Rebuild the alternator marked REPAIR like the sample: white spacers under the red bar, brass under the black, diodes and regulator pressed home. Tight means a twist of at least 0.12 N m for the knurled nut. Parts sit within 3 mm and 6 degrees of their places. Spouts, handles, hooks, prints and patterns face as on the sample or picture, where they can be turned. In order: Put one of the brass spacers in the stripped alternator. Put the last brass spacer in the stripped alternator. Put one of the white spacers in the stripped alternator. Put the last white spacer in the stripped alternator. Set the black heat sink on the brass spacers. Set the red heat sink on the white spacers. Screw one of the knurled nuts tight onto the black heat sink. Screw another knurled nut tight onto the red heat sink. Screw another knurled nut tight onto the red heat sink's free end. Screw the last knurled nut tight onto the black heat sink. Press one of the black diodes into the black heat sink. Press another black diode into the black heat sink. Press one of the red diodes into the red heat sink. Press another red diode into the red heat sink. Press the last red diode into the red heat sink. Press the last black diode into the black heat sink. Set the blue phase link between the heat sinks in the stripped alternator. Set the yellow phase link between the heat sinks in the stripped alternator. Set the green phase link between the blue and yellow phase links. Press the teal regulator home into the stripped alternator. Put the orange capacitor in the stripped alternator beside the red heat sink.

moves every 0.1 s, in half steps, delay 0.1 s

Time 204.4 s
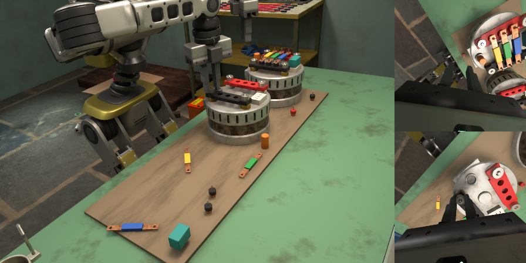C531 R501588450500600499598500518019e442530409 L532578522500600499522500402029e538540593

R500502500501604498500e498480506
R500502500500604500500
R500502500500604500500
R500502500501604498500
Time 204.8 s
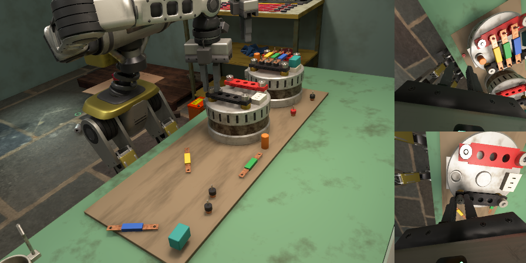C531 R501588450500600499588500452019e441526411 L532578522500600500522500402029e538540593

R500502500501604498500e496480507
R500502500500604500500
R500502500500604500500
R500502500500604500500
